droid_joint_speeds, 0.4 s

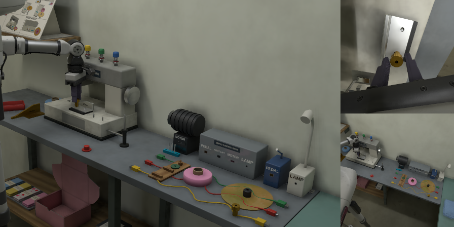R joints -51 95 95 89 85 85 42, 800 66 128, 1 0 -100, -98 -19 -1, 31. Torso joints 607. Base. Camera -691 -1049 708, 86 38 -33, 42 -91 5

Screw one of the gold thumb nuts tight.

[-0.01, -0.04, -0.04, 0.00, 0.03, 0.03, 1.86, 0.84, 0.000, 0.000, 0.000, 0.000]
